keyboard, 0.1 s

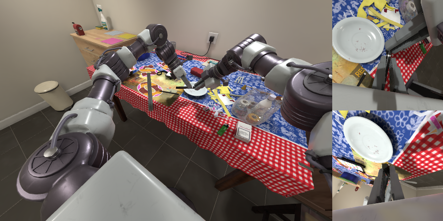R 161 368 508, -45 82 36, 1 40 -92, 13. L 134 364 506, 62 76 -20, 1 -25 -97, 11. Camera 445, 0 74 68, 100 0 0

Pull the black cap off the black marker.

R> d9 x13 L> x11
